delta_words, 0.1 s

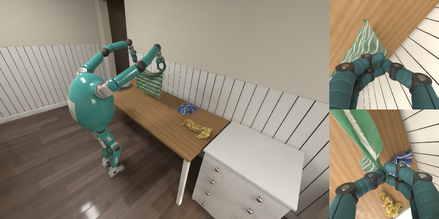R -4 404 1455, 25 94 24, 88 -32 35, 0, tips 0 -6 144, 12 7 145, -12 7 146. L -337 405 1793, 26 94 24, 14 -28 95, 0, tips 0 4 143, 12 -8 145, -12 -4 144. Base. Camera 1666, 2 52 85, 100 -5 0

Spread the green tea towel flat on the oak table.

R right 1 tipaway 0t500509496i500493498m500492497 L right 0 tipaway 0 open 1t500494497i500508497m500503499 B500500500
